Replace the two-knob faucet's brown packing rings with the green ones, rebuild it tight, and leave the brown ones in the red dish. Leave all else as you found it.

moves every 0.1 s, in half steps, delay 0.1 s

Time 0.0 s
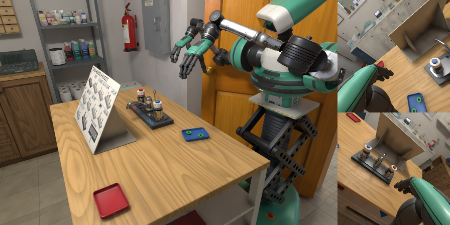C525 R518565576501600500413501451096t515488623i521606624m504606625r487607622l472604602e587573626 L523558473500600500587500550096t515512623i521394624m504394625r487393622l472396602e599531423

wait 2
Li501500500r500511501l500502501
Li502500500m501500500r500542494l502524507
Lm502500500r502564467l506554496
Li502500500m502500500r503552448l507562468
Lr502525456l504539454
Ll501512464
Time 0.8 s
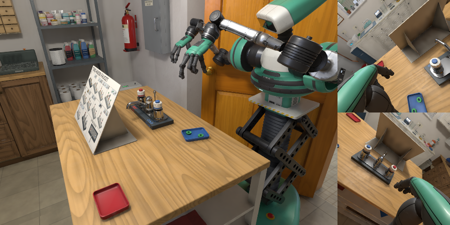C525 R518565576501600501413501451096t515488623i521606624m504606625r487607622l472604602e587573626 L523558473500600500587500550096t515512623i523395624m506394625r489457592l477449599e599531423

Lr500500495l500500483
Lr500499495l501499494
hold
Ri501500500r500489501l500498501
Ri502500500m501500500r500458494l502476507
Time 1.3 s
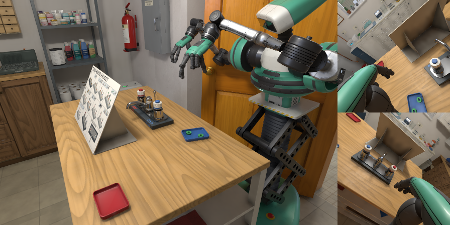C525 R518565576501600500413501451096t515488623i521606624m504606625r487606622l472604602e587573626 L523558473500600500587500550096t515512623i524395624m506394625r490460567l479461560e599531423

Rm502500500r502436467l506446496
Rm502500500r503448447l507438468
Ri501500500r502475456l504461454
Rl502488462
Rl500500484
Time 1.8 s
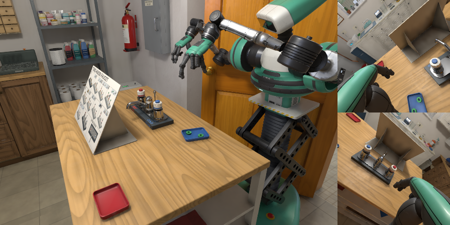C525 R518565576501600500413501451096t515488623i523606624m506606625r490539575l478538577e587573626 L523558473500600500587500550096t515512623i524395624m506394625r490460567l479461560e599531423

Rr500501495l501500495
B502496500
B508487500
Rl500501499 B516476500
B522465500
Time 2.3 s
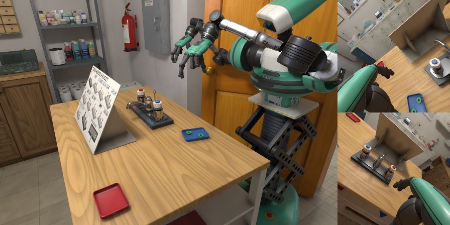C525 R517565576500600501413500451096t515488623i524605624m506606625r490540567l479538560e584573627 L522557474500600500587500550096t515512623i524395624m506394625r490460567l479461560e597531424

B527456499
B531451499
B532450500
B530452500
B526457500
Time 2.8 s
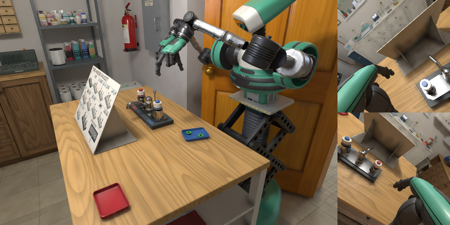C525 R491566590501600500413501451096t515488623i524605624m506606625r490540566l479539560e560573640 L496558488500600500587500550096t515512623i524395624m506394625r490460567l479461560e572531437

B521466499
B515477499
B507488500
hold
hold
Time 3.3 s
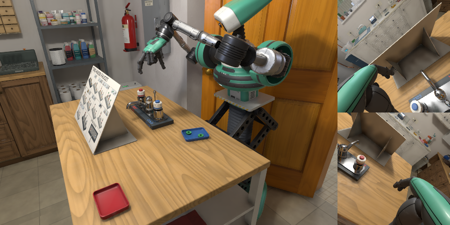C525 R473566600501600500413501451096t515488623i524605624m506606625r490540566l479539560e543573650 L478558498501600499587500550096t515512623i524395624m506394625r490460567l479461560e555531446

hold
hold
L494502503
hold
R502498500
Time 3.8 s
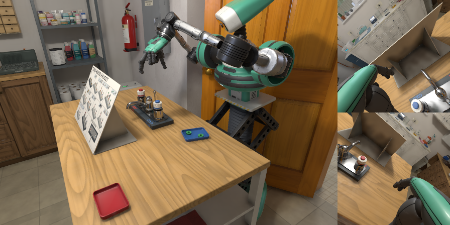C525 R475566599501600500413501451096t515488623i524605624m506606625r490540566l479539560e543573649 L479558497500600500587500550096t515512623i524395624m506394625r490460567l479461560e555531446

hold
hold
hold
R498508500e487522492 L498508500e500502498
R498524500e467558478 L498526498e500510496
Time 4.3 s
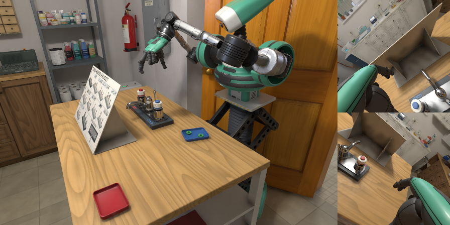C525 R475565599501600500413501451096t515488623i524605624m506606625r490540566l479539560e543573649 L479558497500600500587500550096t515512623i524395624m506394625r490460567l479461560e555531446

R498540500502500498500e456584469 L498542498502500498500e497524492
R498548500e455588465 L498550498e495532491
R498542500e460582467 L498544498500500500500e495530491
R502534502e460572469 L502530502e495526493
R504516503498500502500e460552473 L506512503e498516496
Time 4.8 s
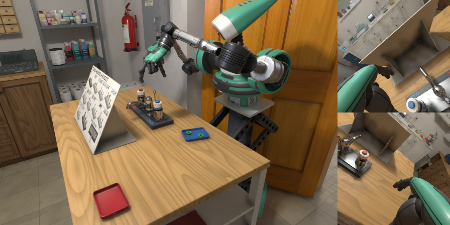C525 R474576599502600501413502451096t515488623i524605624m506606625r490540566l479539560e534593642 L479569496501600500587499550096t515512623i524395624m506394625r490460567l479461560e554538444

R504502503e476526485
Re491504495 L502494500498500502500
R502496500
R502500500 L502502502500500500500
L500502500
